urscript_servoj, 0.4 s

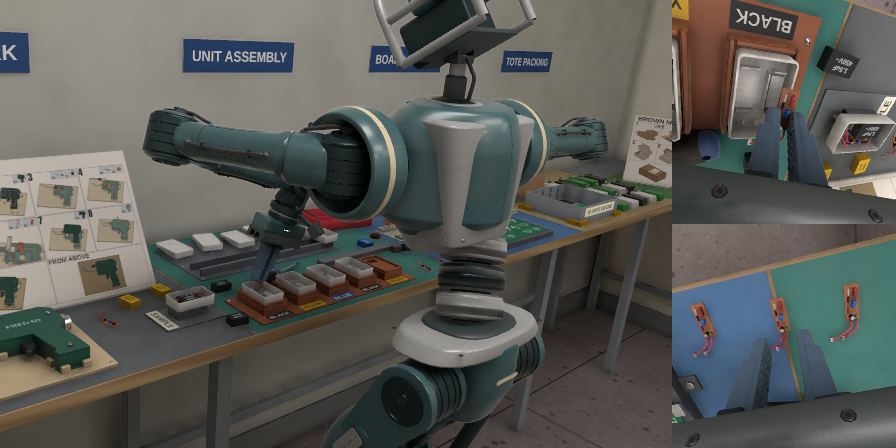R joints 91 96 -113 125 -103 71 -149, 291 -407 59, 1 0 -100, 0 100 0, 24. L joints 91 30 -113 125 -105 91 -83, 333 158 74, 8 34 -94, -1 94 34, 8. Torso joints 378. Base. Camera -705 987 618, 67 -67 -30, -68 -73 9
servoj([1.5863, 1.6683, -1.9775, 2.1821, -1.8054, 1.2467, -2.5942]) # right
rq_move(200) # right
servoj([1.5888, 0.5318, -1.9741, 2.1781, -1.8364, 1.5942, -1.4566]) # left
rq_move(236) # left
set_torso([0.378])
set_base([0.000, 0.000, 0.0000])

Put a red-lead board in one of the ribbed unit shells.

servoj([1.5836, 1.6686, -1.9789, 2.1801, -1.8100, 1.2441, -2.5947]) # right
servoj([1.5865, 0.5291, -1.9720, 2.1764, -1.8370, 1.5929, -1.4551]) # left
rq_move(241) # left
set_base([0.000, 0.000, 0.0001])
